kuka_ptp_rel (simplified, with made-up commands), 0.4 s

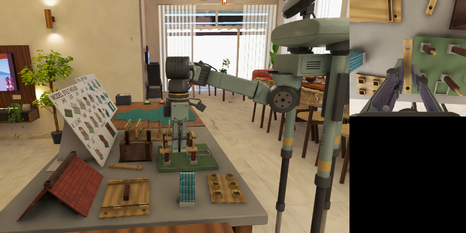R joints 23 105 -82 97 -75 95 -107, 678 240 98, 1 1 -100, 5 -100 -1, 15. Torso joints 582. Base. Camera 741 996 384, -7 -97 -24, -100 7 -2

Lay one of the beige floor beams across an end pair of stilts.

PTP_REL {A1 6.05, A2 1.11, A3 3.00, A4 3.83, A5 2.05, A6 1.58, A7 0.71}
GRIP(8.2)
